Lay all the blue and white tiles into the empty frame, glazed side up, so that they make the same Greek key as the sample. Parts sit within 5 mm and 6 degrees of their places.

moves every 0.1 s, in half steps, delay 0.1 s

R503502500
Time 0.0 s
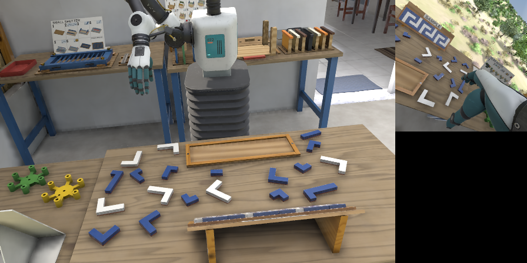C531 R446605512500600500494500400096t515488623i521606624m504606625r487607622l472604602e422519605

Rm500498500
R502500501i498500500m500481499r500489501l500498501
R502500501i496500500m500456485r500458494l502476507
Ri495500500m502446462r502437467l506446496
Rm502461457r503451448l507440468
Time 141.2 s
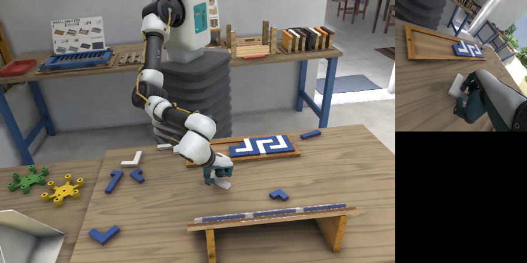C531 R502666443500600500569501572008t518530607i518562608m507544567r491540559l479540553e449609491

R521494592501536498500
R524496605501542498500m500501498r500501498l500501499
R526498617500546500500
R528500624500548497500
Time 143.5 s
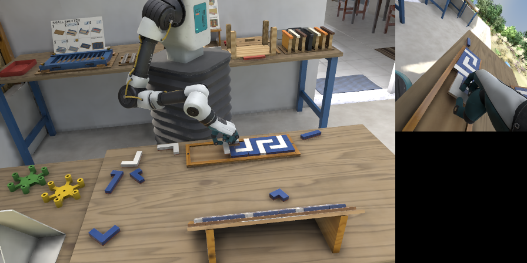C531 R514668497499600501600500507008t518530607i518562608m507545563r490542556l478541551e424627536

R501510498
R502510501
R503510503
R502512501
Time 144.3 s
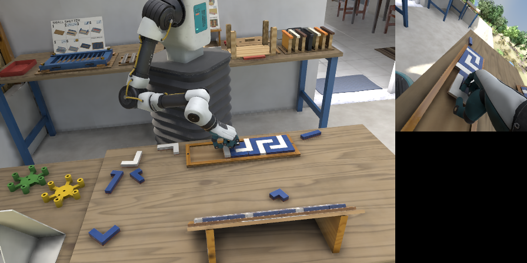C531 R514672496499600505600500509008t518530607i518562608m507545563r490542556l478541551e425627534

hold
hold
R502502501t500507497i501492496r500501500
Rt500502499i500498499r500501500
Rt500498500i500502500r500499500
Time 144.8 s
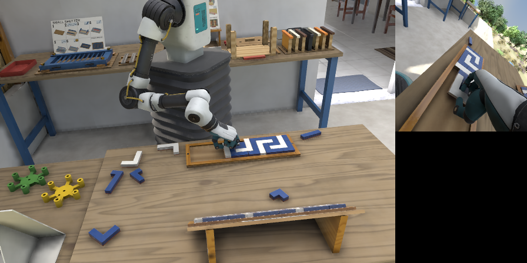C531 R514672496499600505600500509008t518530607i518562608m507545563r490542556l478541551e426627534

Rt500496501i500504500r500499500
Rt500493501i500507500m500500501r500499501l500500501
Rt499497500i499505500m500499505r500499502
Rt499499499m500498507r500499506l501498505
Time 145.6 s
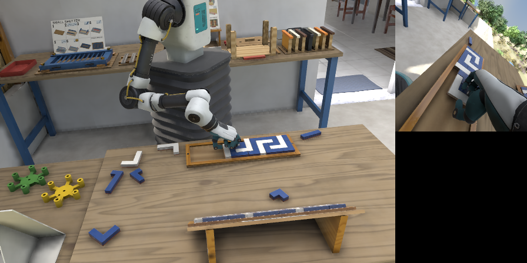C531 R514672496499600505600500509016t517525607i517569608m507543572r490540562l478540556e426627534

R500478503m500500501r500500502l500500502
R500478503r500500502
R502482501r500500502l500500501
R502490501l500500501
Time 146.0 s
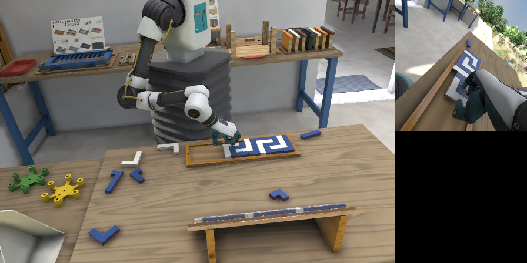C531 R514667496499600505600500509016t517525607i517569607m507543574r490540565l479539559e424625532

R503496500
hold
R502500501
hold
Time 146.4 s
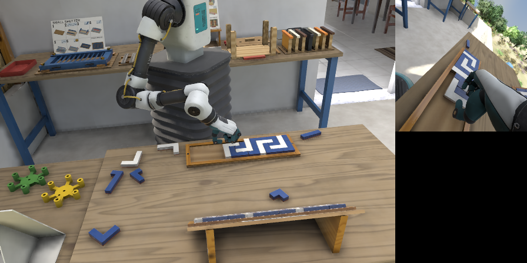C531 R514665496499600505600500509016t517525607i517569607m507543574r490540566l479539560e424625531

B500501498
B500504490
B501509477
B502514462
B503519450
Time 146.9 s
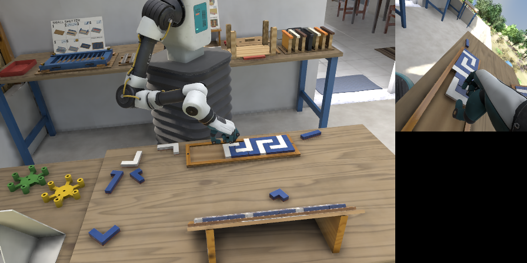C531 R512665496499600505600500506016t517525607i517569607m507543574r490540566l479539560e423625534

B504523440
B504526433
B504527429
B504527429
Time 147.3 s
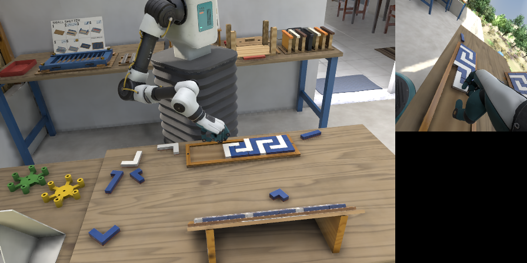C531 R503665499500600505599500488016t517525607i517569607m507543574r490540566l479539560e422625552

B505526431
B504525435
B503521444
B502517457
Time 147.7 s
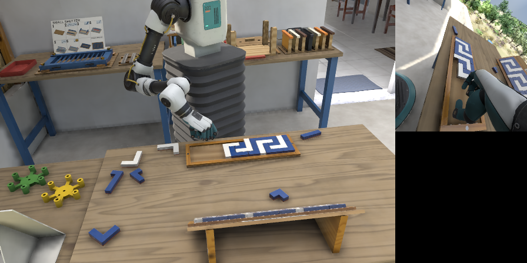C531 R492665505502600505594500467016t517525607i517569607m507543574r490540566l479539560e423625574

B502512470
B501506483
hold
hold
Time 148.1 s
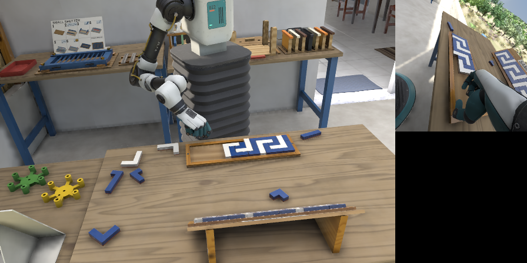C531 R488665509502600505591500458016t517525607i517569607m507543574r490540566l479539560e426625584

hold
hold
hold
R488496490500514500500
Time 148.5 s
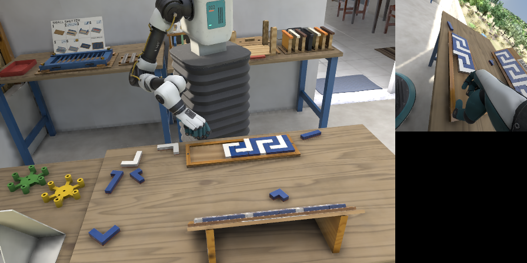C531 R487665509502600505591500458016t517525607i517569607m507543574r490540566l479539560e426625584

R470494477500532500500
R450496463499548502500
R438498452499562502500
R432498447497568503500
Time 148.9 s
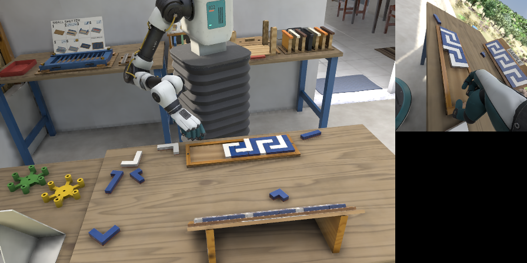C531 R481664504503600504580500440016t517525607i517569607m507543574r490540566l479539560e419620584

R431500446497570503500
R431502446497570503500
R432504447497568503500
R432504447497570503500
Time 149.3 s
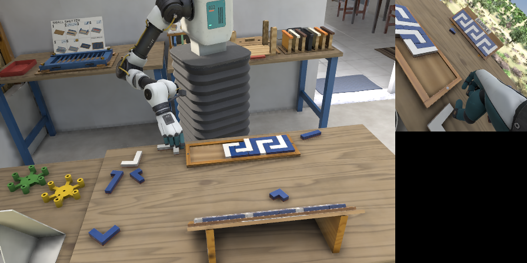C531 R466664493503600502540501408016t517525607i517569607m507543574r490540566l479539560e413616583

R431506446500570503500
R431506446500570503500
R432506447499570504500
R432508447499572504500
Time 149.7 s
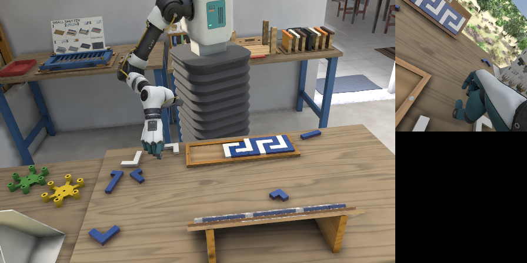C531 R450664481503600500490501400016t517525607i517569607m507543574r490540566l479539560e416618578

R434508448500570503500
R438510452500564503500
R449512459502552504500
R464516472503538503500
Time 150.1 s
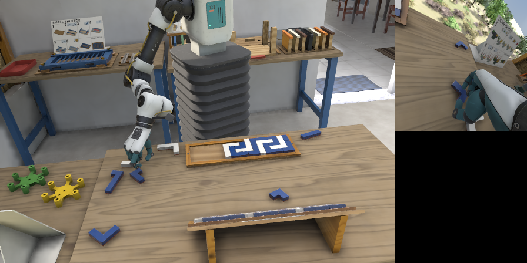C531 R436666470501600499443500418016t517525607i517569607m507543574r490540566l479539560e424622568

R480516483502524501500
R492512494499512502500
R498504499499504502500
hold
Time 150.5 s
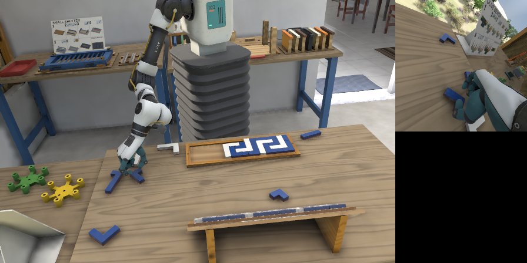C531 R430668465500600500428500431016t517525607i517569607m507543574r490540566l479539560e430623562

hold
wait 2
R503510500
R503520500
R502528501
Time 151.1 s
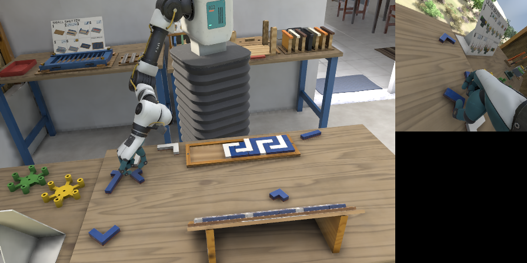C531 R430669465500600500428500431016t517525607i517569607m507543574r490540566l479539560e430624562

R502528501
R502522501
R502516501
hold
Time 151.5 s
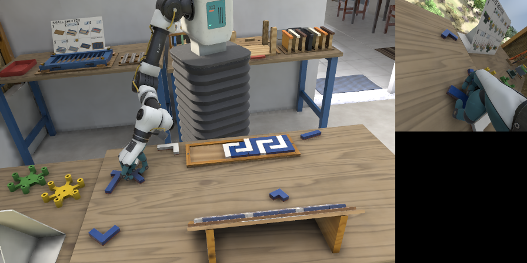C531 R430674465500600500428500431016t517525607i517569607m507543574r490540566l479539560e433625562

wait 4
R500500500
hold
hold
hold
Rt500505500i500495501
hold
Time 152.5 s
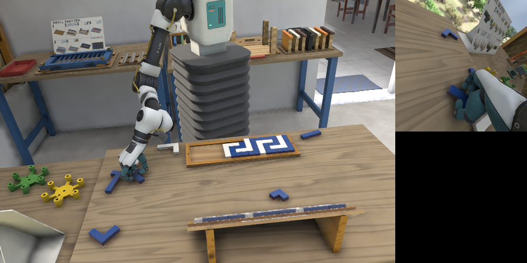C531 R430675465500600500428500431016t517525607i517569607m507543574r490540566l479539560e433625563

Ri501495500
Ri501494500
Rt501502500i501494500
Rt500500498i500498498
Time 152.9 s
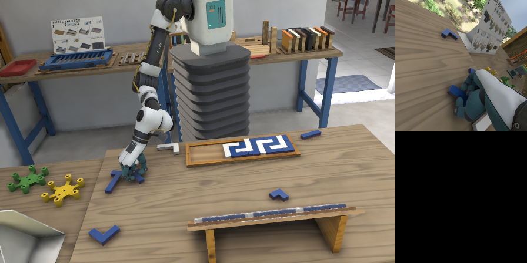C531 R430675465500600500428500431009t517529607i518564608m507543574r490540566l479539560e433625563

Rt501505497i501495496m500500498r500501498l500501498
Rt501510495i502491494m500500497r500500497l501500497
R502490501m500500497l501501497
R502470501t501511495i502488494m500500497r500500497l501501497
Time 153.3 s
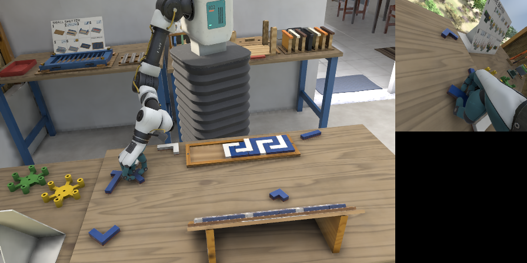C531 R430675465500600500428500431008t518530606i518562608m507543572r490541564l479539558e433625563

R510458503500492500500m500500497r500500497
R528458508500480500500m500500497r500500497l500500498
R545468515500462500500t500512494m500500497r500500497l500500498
R564482521500444500500
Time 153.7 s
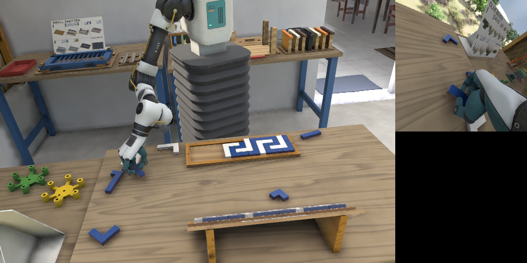C531 R432668466500600500433500426008t518530607i518562608m507543568r491540560l479540555e429623563

R574492524500434500500i502488494m500500497r500501497l500501498
R579494525500432500500
R579496525500432500500
R578498522501432498500m500501498r499501499l500501499
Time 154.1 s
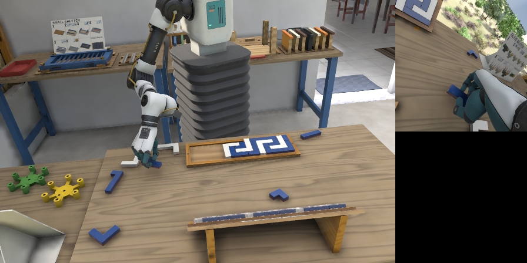C531 R447665471499600500472500404008t518530607i518562608m507544565r491541557l479541552e426624570

R580498524501430498500
R580498524501430498500
R577500524500432500500r500501499
R580500524498432499500
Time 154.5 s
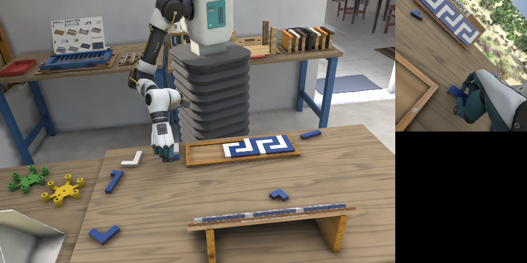C531 R463664476499600500523501403008t518530607i518562608m507544563r490542556l478542551e427625573

R580500524501432498500
R580502524501430498500
R578502522501430498500
R580504524501432498500
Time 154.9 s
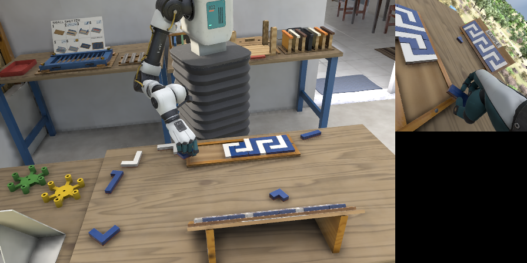C531 R480664481499600500568500426008t518530607i518562608m507544563r490543556l478542551e434627571

R580504524501432498500
R579504525501432498500
R573506523500436500500
R567506520500442500500
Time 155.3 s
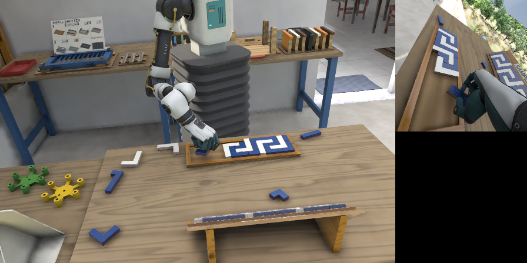C531 R497665486500600500595500469008t518530607i518562608m507544563r490543556l478542551e448631564

R552508516500454500500
R533514510500470500500
R518514507500484500500
hold
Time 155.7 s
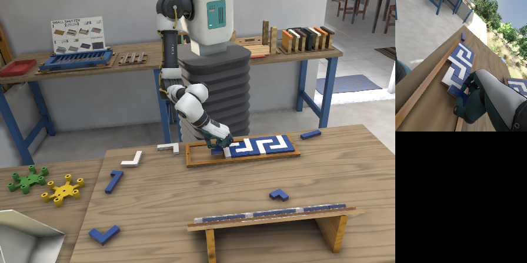C531 R508667489500600500600500503008t518530607i518562608m507544563r490543556l478542551e462632560

hold
hold
R502502501502498501500
R503502503503494508500
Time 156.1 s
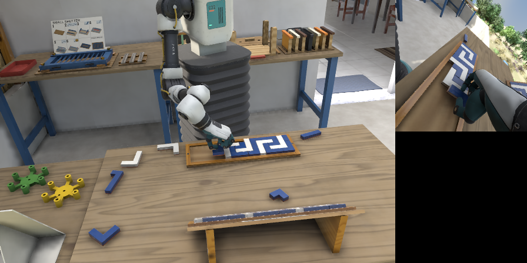C531 R509667490500600500600500506008t518530607i518562608m507544563r490543556l478542551e463632559

R503504503502494510500
R503508503
R502512501
R502512501500498500500
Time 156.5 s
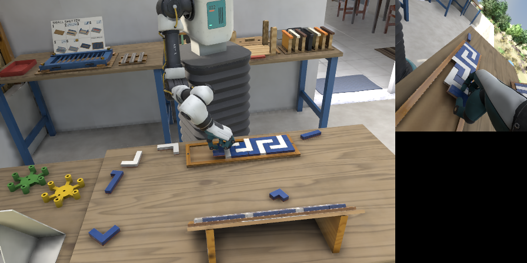C531 R509669490495600501599505510008t518530607i518562608m507544563r490543556l478542551e466632558

R502512501
R502512501500500500500
R503510500
R506506500
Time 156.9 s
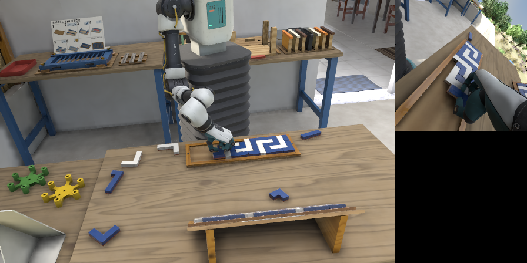C531 R509671490495600501599505510008t518530607i518562608m507544563r490543556l478542551e466632559

R506502500
hold
hold
Rt499506497i501494497
Rt499500500i500499500
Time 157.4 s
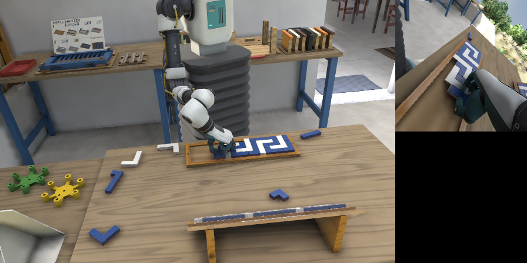C531 R509671490495600501599505510008t518530607i518562608m507544563r490543556l478542551e467632558

Rt500498500i500502500
Rt500495501i499504500
Rt500495500i499507500m500499503r500499502l500499501
Rt500497499m500499506r500497503l501498505
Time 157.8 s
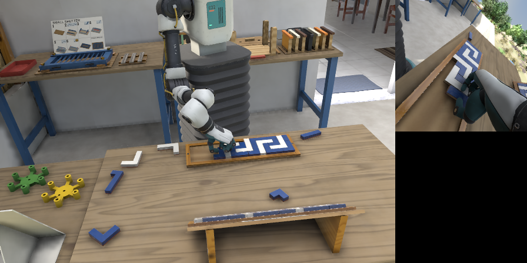C531 R509671490495600501599504510010t518529607i518563608m507544563r490543556l478542551e467632558

Rm500499507r500498506l500499503
Rm500500506r500499504l501498503
R502494501m500500505l501498503
R502480501r500500502
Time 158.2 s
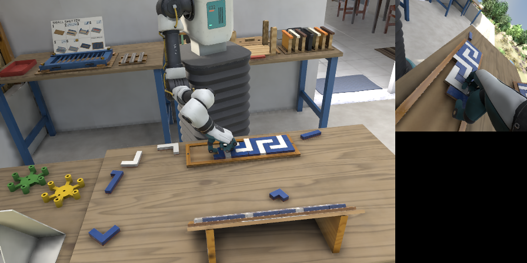C531 R509671490495600501599505510016t518525606i517569608m507543570r490540561l478540555e467632558

R494470498500508500500r500500502l500500502
R480472493500522500500m500500501r500500502
R462480492500538500500r500500502l500500501
R446490486498554499500r500500502l500500502
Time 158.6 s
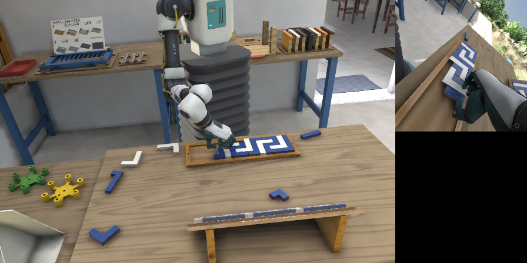C531 R508667489495600501600505506016t518525606i517569608m507543573r490540563l479539558e464632558

R436496482498566499500
R433498483500568500500
R435498484500568500500
R436498482498568499500
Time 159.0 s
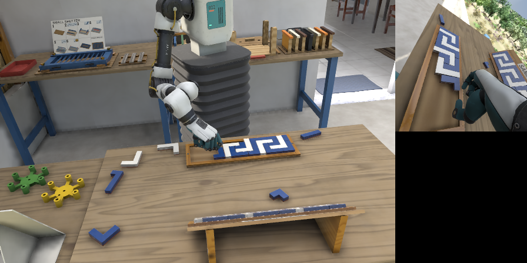C531 R494664485497600503591504458016t518525606i517569608m507543574r490540566l479539560e447631565

R436500482498568499500
R435502481499568502500
R436502482499568502500
R435500484499570502500
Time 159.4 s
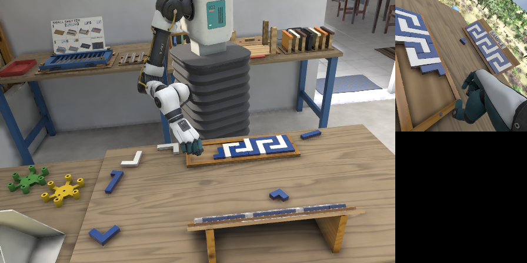C531 R480664481499600503559503419016t518525606i517569608m507543574r490540566l479539560e436628571

R433502483499570502500
R433504483499570502500
R435504481499568502500
R435504481499568502500
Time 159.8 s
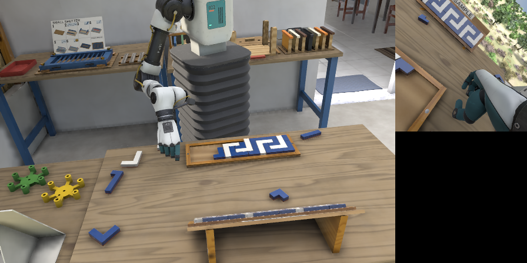C531 R467664478501600503518502402016t518525606i517569608m507543574r490540566l479539560e432627574

R435504481499570502500
R433504483502570501500
R433504483502570501500
R435506481500570503500
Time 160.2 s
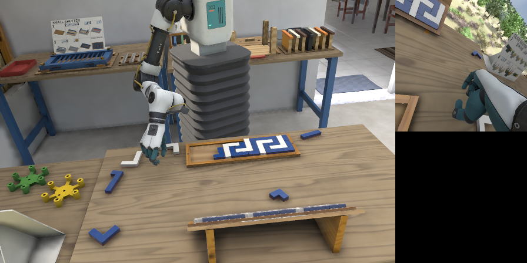C531 R451664473502600501461502408016t518525606i517569608m507543574r490540566l479539560e432627571

R435506481500570503500
R436504482500568503500
R433504483500568503500
R436506482502568501500
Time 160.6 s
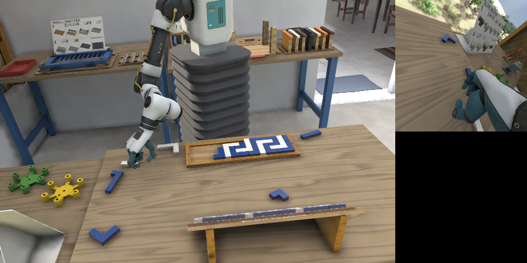C531 R436665469502600500421501439016t518525606i517569608m507543574r490540566l479539560e435626562

R436506482502570501500
R436506482500568503500
R441506483500564503500
R446506486502558501500
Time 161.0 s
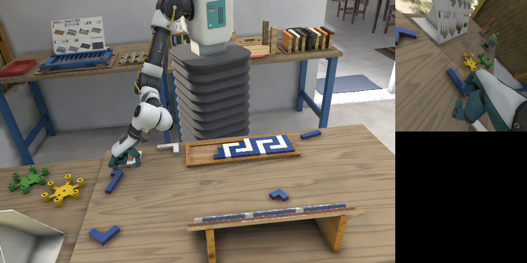C531 R423666465501600500402501480016t518525606i517569608m507543574r490540566l479539560e438622549

R457508489502544501500
R472512492499528502500
R487510497499516502500
hold
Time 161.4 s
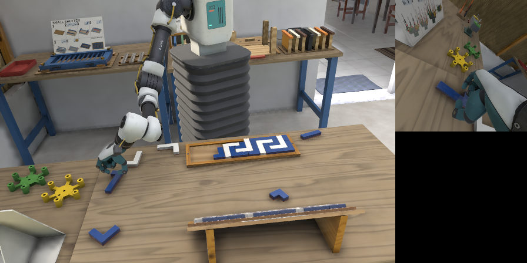C531 R412668462500600500402500520016t518525606i517569608m507543574r490540566l479539560e442617538

R502502501
hold
hold
R502510501
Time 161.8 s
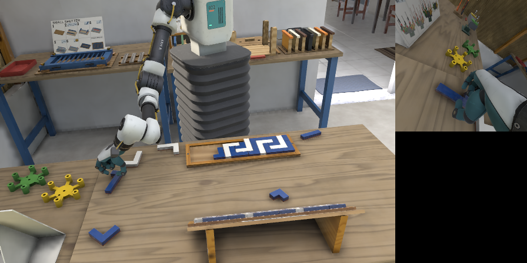C531 R411668462500600500403500523016t518525606i517569608m507543574r490540566l479539560e442616537

R502520501
R502526501
R502526501
R502522501
